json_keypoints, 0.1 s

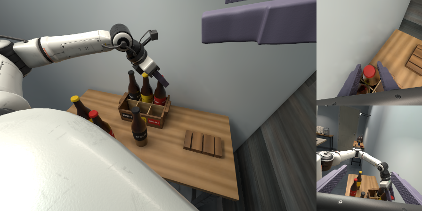R 331 108 1333, -19 96 -22, 97 22 9, 128. L 524 346 1008, 54 -22 -81, -37 -93 0, 46. Base. Camera 132 51 1361, 53 44 -73, 63 -77 0
{"right": {"points": [354.1, -7.1, 1359.6, 259.0, 91.4, 1326.0, 402.8, 123.6, 1339.2]}, "left": {"points": [459.4, 372.0, 1105.6, 512.1, 315.2, 1008.3, 536.4, 376.6, 1008.0]}, "base": [0.0, 0.0, 0.000]}

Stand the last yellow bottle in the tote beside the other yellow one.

{"right": {"points": [353.7, -7.2, 1359.8, 258.6, 91.4, 1326.2, 402.5, 123.5, 1339.5]}, "left": {"points": [449.1, 376.5, 1134.6, 499.7, 314.2, 1037.3, 528.4, 386.8, 1037.0]}}
